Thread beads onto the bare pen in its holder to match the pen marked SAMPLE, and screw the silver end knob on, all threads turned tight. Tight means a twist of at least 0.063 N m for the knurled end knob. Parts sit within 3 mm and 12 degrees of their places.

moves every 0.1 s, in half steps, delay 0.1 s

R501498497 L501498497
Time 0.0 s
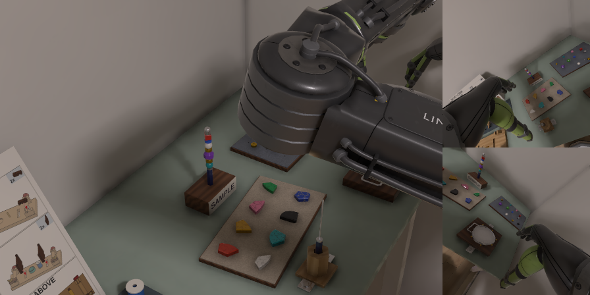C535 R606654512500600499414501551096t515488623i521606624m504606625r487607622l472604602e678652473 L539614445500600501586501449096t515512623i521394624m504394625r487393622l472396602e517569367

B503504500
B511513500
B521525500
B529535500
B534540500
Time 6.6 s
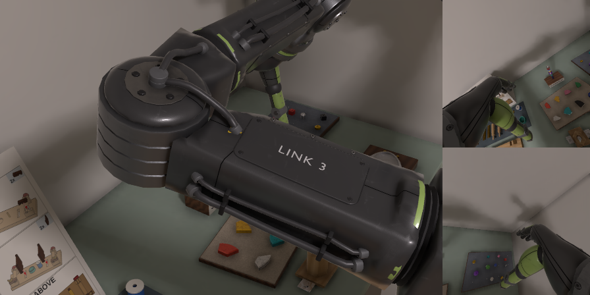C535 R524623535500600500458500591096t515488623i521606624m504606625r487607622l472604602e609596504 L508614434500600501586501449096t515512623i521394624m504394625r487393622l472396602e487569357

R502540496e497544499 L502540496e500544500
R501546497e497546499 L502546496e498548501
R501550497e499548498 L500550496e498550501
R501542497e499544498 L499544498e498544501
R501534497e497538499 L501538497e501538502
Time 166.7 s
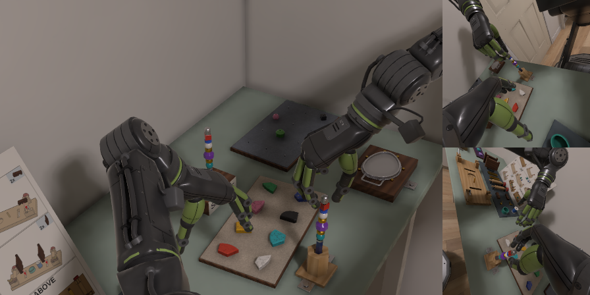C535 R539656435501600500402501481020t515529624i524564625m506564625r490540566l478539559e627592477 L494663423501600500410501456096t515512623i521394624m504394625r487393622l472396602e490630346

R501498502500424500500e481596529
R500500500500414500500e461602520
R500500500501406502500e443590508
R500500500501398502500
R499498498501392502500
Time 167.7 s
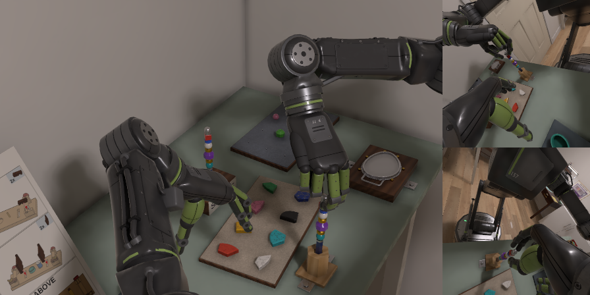C535 R538656435499600499543500410020t515529624i524564625m506564625r490540566l478539559e597620476 L494663423501600500410501456096t515512623i521394624m504394625r487393622l472396602e489630346

R501498497503428501500e455456463
R502496499503460501500
R502496499503486501500
hold
hold
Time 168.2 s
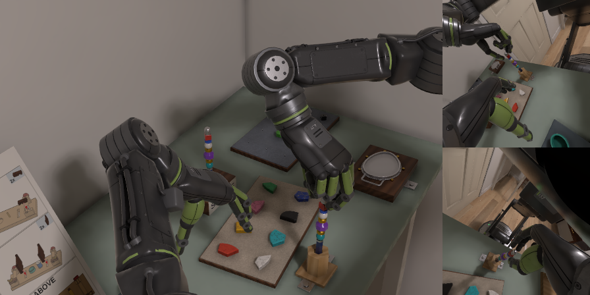C535 R538656435499600500578501437020t515529624i524564625m506564625r490540566l478539559e587613468 L494663423501600500410501456096t515512623i521394624m504394625r487393622l472396602e489630346

Rt500505500i500495500m500496500
hold
Ri500495500m500496500
Rt500504500i500495500m500496500
Rt500504500m500496500
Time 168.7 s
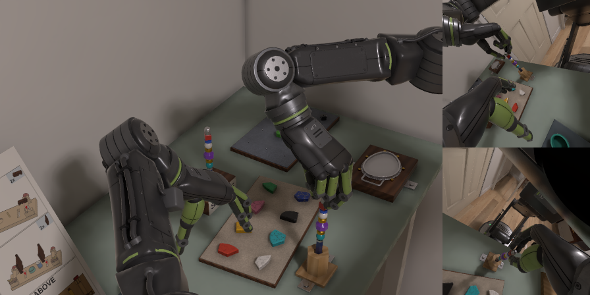C535 R538656435499600500577501437010t515534624i524559626m506560625r490540566l478539559e587613468 L494663423501600500410501456096t515512623i521394624m504394625r487393622l472396602e489630346

Rt501507498i499496499m500497499r500500499
Rt500502500i500499500m500498500r500499500
Rt501506498i499496499m500497499r500500499
R503498501t501512496i499493497m500494497r500500497l501500497
Rt502515495i498491497m500493497
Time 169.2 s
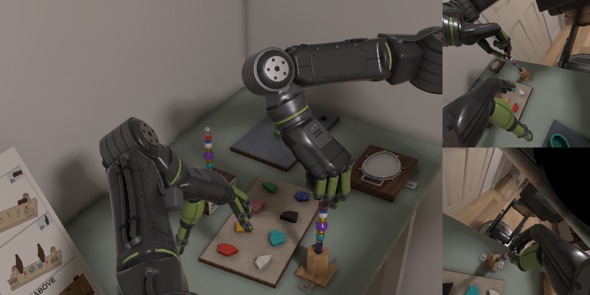C535 R538656435499600501577501437004t515537624i524556626m506557625r490540565l478539559e587613468 L494663423501600500410501456096t515512623i521394624m504394625r487393622l472396602e489630346

R503498501500504500500t501512496i498494498m500494497r500500497
R502498499500526500500r500500497l501500498e513496509
R502498499500552500500t501510497l501500498
R503498501500576500500t501508497i499495498m500496498r500500497l500500498
R504498502500592500500r500500497l500500498e568496540
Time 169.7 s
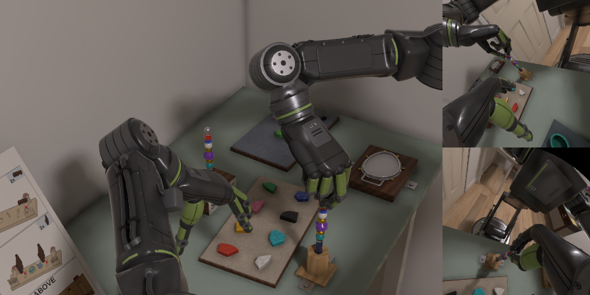C535 R538656435500600501558501418003t515538624i523555625m506557625r490540561l479540555e591613471 L494663423501600500410501456096t515512623i521394624m504394625r487393622l472396602e489630346

R504498502500600500500t501507498i500496499m500497499l500500498
R504498500500602500500r500501498l500501498e588490537
R503498498498604501500t501508498m499496499r500501498l500501498
R502498499498602501500e585478522
R503498501500600500500t501506498i499497499r500501499l500501499
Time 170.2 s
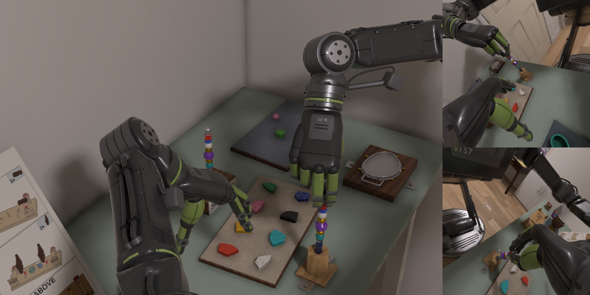C535 R538656435501600501468501405003t514538624i524555625m506557625r490541557l479541552e612611480 L494663423501600500410501456096t515512623i521394624m504394625r487393622l472396602e489630346

R503498498500598500500t501504499m500498499r499502499e565456501
R502498496498590501500t501503499i499498499r499501500l500500501e551442491
R502500496499580503500t501502499r500500502
R501500497500576500500i499499499m501498499r500500503l501499502
R502500499500574500500r500500503l501499502
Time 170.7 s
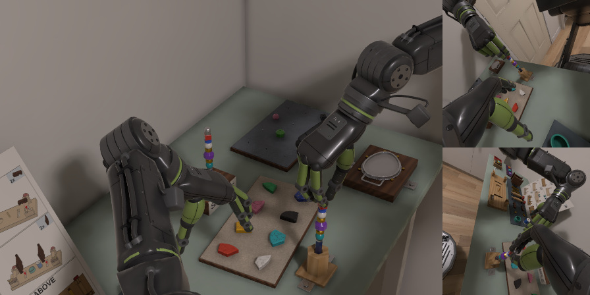C535 R539656435500600500408500460003t514538624i524554625m506557625r490542558l478541552e627598479 L494663423501600500410501456096t515512623i521394624m504394625r487393622l472396602e490630346

R502500499502574499500t502506498i499498499m500497498r500500501
R503500498501576497500t502509497i499496499m500495498r500500499l500501500e475466480
R503500498499584498500r500501498l500501498
R502500499500590500500t502511497i499493498m500493498r500501497
R502500499502596499500t502511496m499493497l500501498
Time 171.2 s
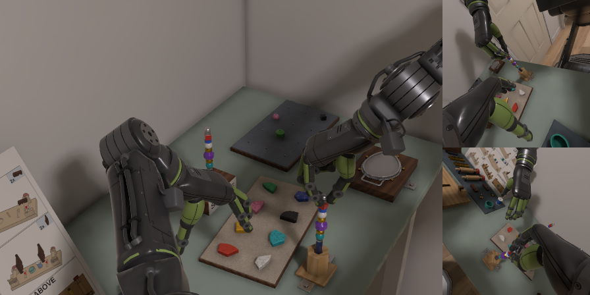C535 R539656435501600499408501540002t515539623i524555625m507557625r490542558l478541552e620584471 L494663423501600500410501456096t515512623i521394624m504394625r487393622l472396602e490630346

R503500501502600499500t501508497i499495498m499494497e417454441
R503500501500602500500t500507498m499495498r500501499
R503500501499604498500t500506498i498497498m500496498e419474433
R504500502499604498500t500507498i498497499m500497499
R506498501501602497500
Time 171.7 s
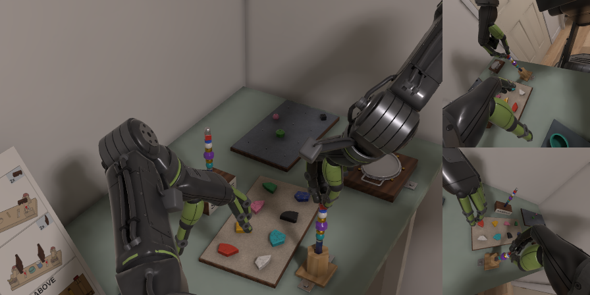C535 R538656435499600499479501598002t515538624i524554625m506556625r490543556l478542551e598575455 L493663423501600500410501456096t515512623i521394624m504394625r487393622l472396602e490630346

R506500501501602497500t501509497i499497499
R504500500499598498500e446510461
R504500500499584498500t502507498i500498499m500498499
R504500500499562498500
R504500500500534500500t502508498m500497499
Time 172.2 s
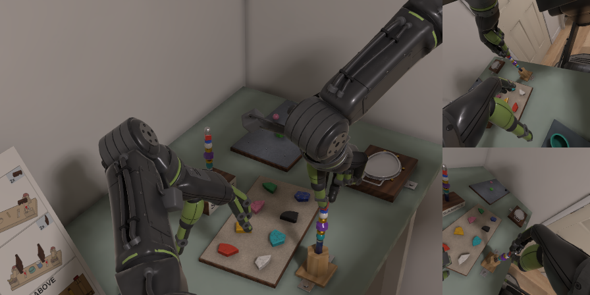C535 R538656435500600500552500585003t514537624i524554625m506557625r490543556l478542551e587577447 L493663423501600500410501456096t515512623i521394624m504394625r487393622l472396602e490630346

R504500500498512501500m500496498
hold
hold
R503500501498496501500t501505498i499499500m500497499
R503500501498488501500t500502500i500499500m500499500
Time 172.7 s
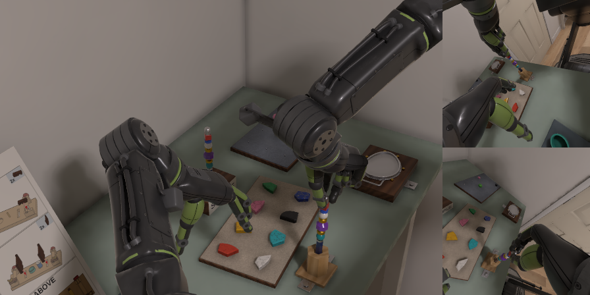C535 R538656435500600500561500580003t514537624i524554625m506557625r490543556l478542551e585578446 L494663423501600500410501456096t515512623i521394624m504394625r487393622l472396602e490630346

R503500501498466501500t500499500i500501500m500502500
R504500502498442501500t500497500i500503500m500504500
R506500501498416501500t500495500i500507500m500507500e538486526
R504498500498398501500t501493500i500509500m500506500r500500503l500500503
R503496501498392501500t501494500r500498506l501498505
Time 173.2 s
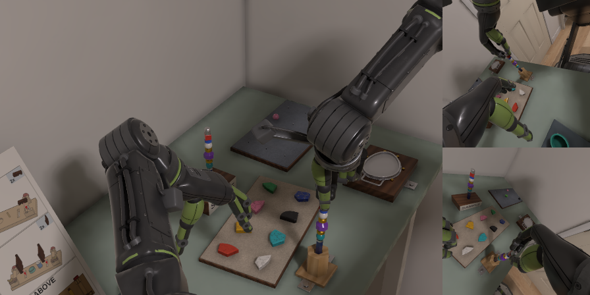C535 R538656435500600499513501599012t514533624i524559625m506562625r490543556l478542551e590576449 L494663423501600500410501456096t515512623i521394624m504394625r487393622l472396602e490630346

R503498501500390500500t501497500r500496505l501497505e574508560
R503498501501390502500r500498505l501498504
R503498501499392503500r500500502l500500502e589532572
R502498499498392501500t500501500r500501503l500500502
R502498499498396501500r500500502l500500502e584552560
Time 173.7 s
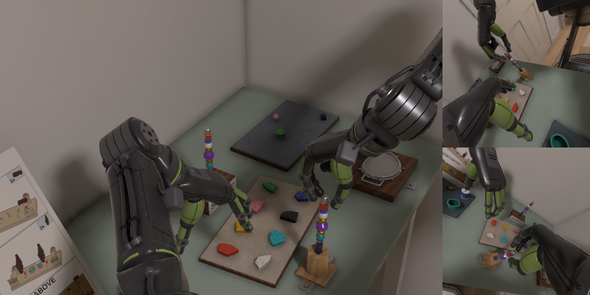C535 R539656435502600500416501554020t515529624i524564625m506564625r490541564l479540558e615582469 L494663423501600500410501456096t515512623i521394624m504394625r487393622l472396602e490630346

R501498502499406503500
R500498500499418503500r500499501
R500496500498424501500e533540526
R498496501498426501500r500500501
R497496499498426501500e504566528
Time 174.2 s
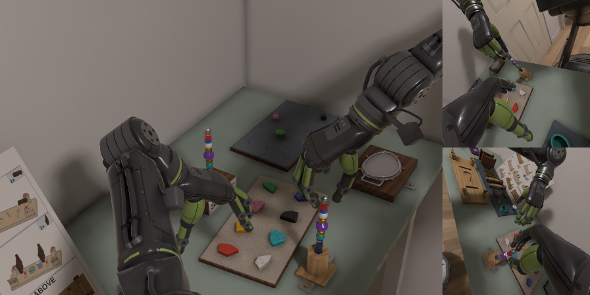C535 R539656436501600500401501485020t515529624i524564625m506564625r490540566l479539559e627592477 L494663423501600500410501456096t515512623i521394624m504394625r487393622l472396602e490630346

R500498500500424500500e486590530
R501498502501416502500e471600526
R501498502501408502500e455592515
R502500499500400500500
R501500497500394500500
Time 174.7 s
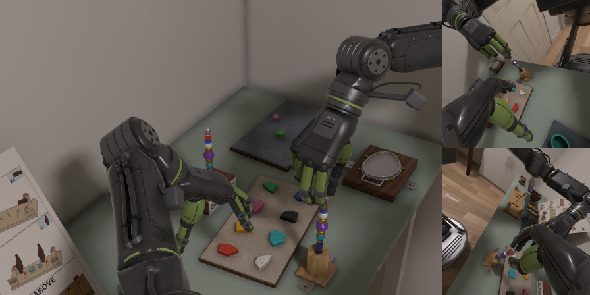C535 R539656436501600501440501420020t515529624i524564625m506564625r490540566l479539559e622613483 L494663423501600500410501456096t515512623i521394624m504394625r487393622l472396602e490630346

R498498497501390502500e407514474
R500498496501388502500
R500498496503388501500e406492458
R501498497503390501500
R501498497503402501500e425482453
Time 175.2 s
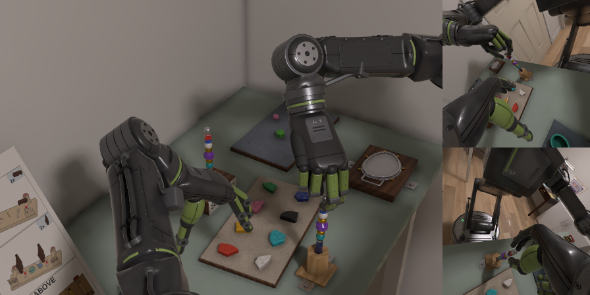C535 R538656435499600500547500412020t515529624i524564625m506564625r490540566l479539559e595618474 L494663423501600500410501456096t515512623i521394624m504394625r487393622l472396602e489629346

R501500497502420499500e444468457
R502496499504450500500e467466471
hold
hold
R503500501500500500500
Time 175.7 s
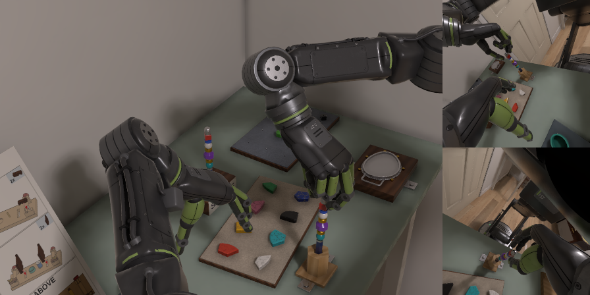C535 R538656435499600501577501437020t515529624i524564625m506564625r490540566l479539559e587613468 L494663423501600500410501456096t515512623i521394624m504394625r487393622l472396602e489630346

hold
Rt500502500i500499500m500498500
Rt500505500i500496500m500495500
R502498499
Rt500505500i500496500m500495500
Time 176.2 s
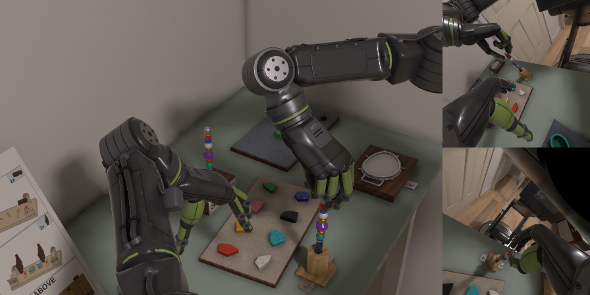C535 R538656435500600500577501437015t515532624i524562625m506561625r490540566l479539559e587613468 L494663423501600500410501456096t515512623i521394624m504394625r487393622l472396602e489630346

Rt500504500i500496500m500495500
Rt500504500i500496500
Rt500501499i499500500m500499499
Rt501510497i499498499m500496498r500500498l500500499
Rt502516494i498495498m500493496r500500497l501500497
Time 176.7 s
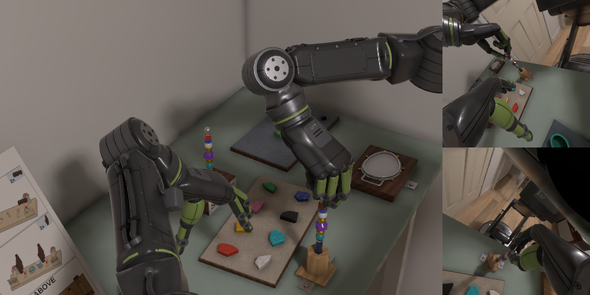C535 R538656435500600500577501437007t515536624i524558625m506558625r490540566l479539559e587613468 L494663423501600500410501456096t515512623i521394624m504394625r487393622l472396602e489630346

R502498499500518500500t502517494i499494498m499492496
R502498499500544500500t501514494m499491495r500500497
R503498501500570500500t501510496i500497499m499492496r500500497l500500498e545498530
R503498501500590500500l500500498
R504496502500600500500t502512496r500500497l500500498e579494542
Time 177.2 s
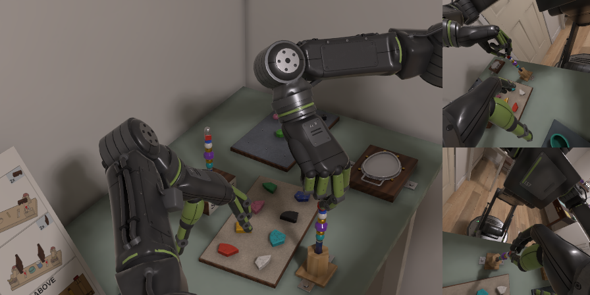C535 R538656435500600501548501412003t515539623i523556624m506558625r490540562l479539556e593613472 L494663423501600500410501456096t515512623i521394624m504394625r487393622l472396602e489630346

R506496501500602500500t502515494i499495498m500490495r500500497l500501498
R504496500500602500500t502518493i499494498m500489495l500501498e589484531
R503498501500602500500t502517493m500488494r500501497l500501498
R503498501500602500500m499487494l500501498
R504498500500600500500e573460506
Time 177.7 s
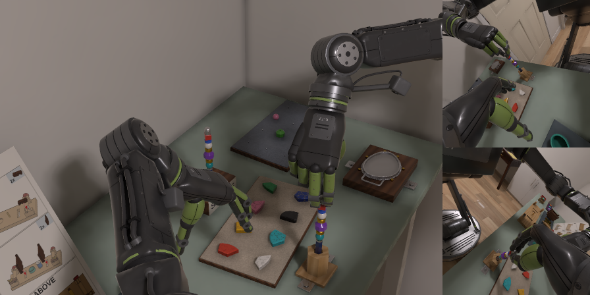C535 R538656435501600501448501415003t514539623i524555624m507559625r491541557l479541552e619609481 L494663423501600500410501456096t515512623i521394624m504394625r487393622l472396602e489630346

R503498498501592502500t503516494r499501499l500501499e558440494
R502498499501584502500
R502498499500578500500t503515495r499501499e522436479
R503500501500576500500t503514495i499496498m499488494r500502499
R503500501502574499500t502509497i499499499m500490496
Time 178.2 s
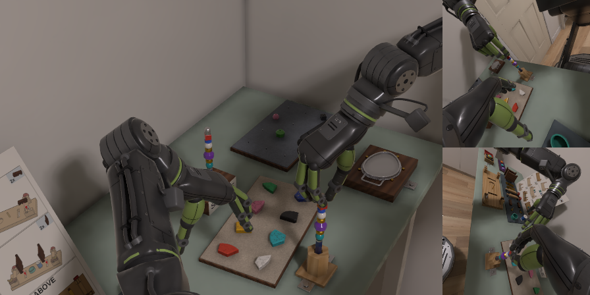C535 R538656435501600500403501476002t515539623i524555624m506558625r490542556l478542551e628592477 L494663423501600500410501456096t515512623i521394624m504394625r487393622l472396602e490630346

R503500501502574499500t502508497m500491496e478466481
R502500499500580500500t502507498
R502500499499588498500t502510496i499497499m499490495
R503500501501594497500t503514495i499496499m499489495
R504500500501600497500t502512496
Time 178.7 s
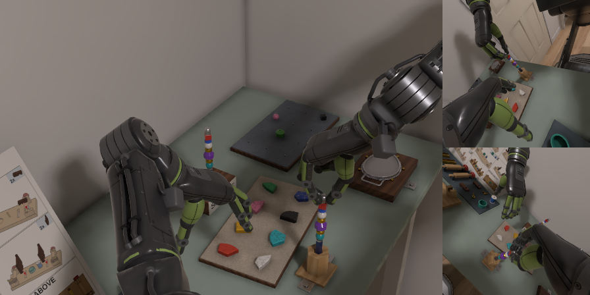C535 R538656435501600499410501543003t515539624i523556624m506558625r490543556l478542551e621584472 L494663423501600500410501456096t515512623i521394624m504394625r487393622l472396602e490630346

R504500500500604500500t502515495i499494498m500489495e416458435
R503500501502604499500t501515494
R503500501501602497500i499495498
R504500500499602498500t501511496i499498499m499491496e430494443
R504500500499602498500
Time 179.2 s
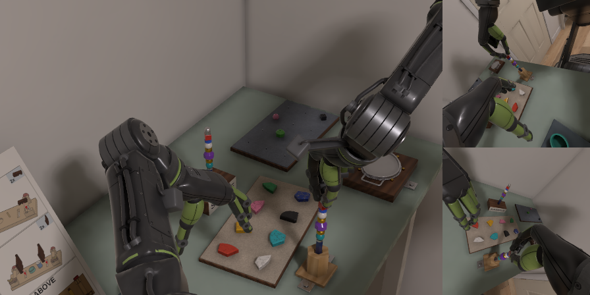C535 R538656435500600499492501600003t515538624i523555624m507557625r490543556l478542551e595575453 L493663423501600500410501456096t515512623i521394624m504394625r487393622l472396602e490630346

R504500500499600498500t502513496
R503500501500588500500t502514495
R503500501500570500500e470512479
R503498501499542498500
hold
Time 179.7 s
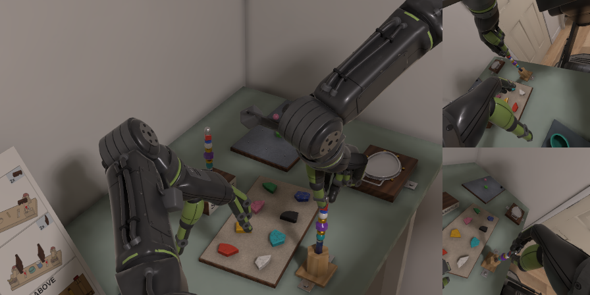C535 R538656435500600500559500580004t514538624i523555624m507558626r490543556l478542551e585578446 L493663423501600500410501456096t515512623i521394624m504394625r487393622l472396602e490630346

R506500501498502501500t504513495m498489494
hold
hold
R503498501t502514495i499495498m500493496
Rt501516494i499493498m500493497
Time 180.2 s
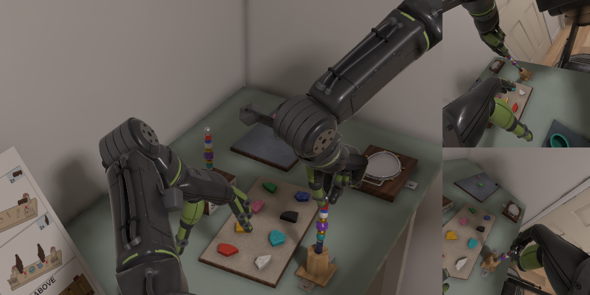C535 R538656435500600499560501580001t516539623i523557624m505553623r490543556l478542551e585578446 L494663423501600500410501456096t515512623i521394624m504394625r487393622l472396602e489630346

R503498501500498500500t501508498i499496499m500498499
R503498501500494500500t500499500i499500500m500501501
R503498501501480502500t500497500i500502500m500503500
R503498501501458502500t500496500i500504500m500505500
R504498502500432500500t500496500i500505500m500505500
R504498502498410501500i500503500e544488531
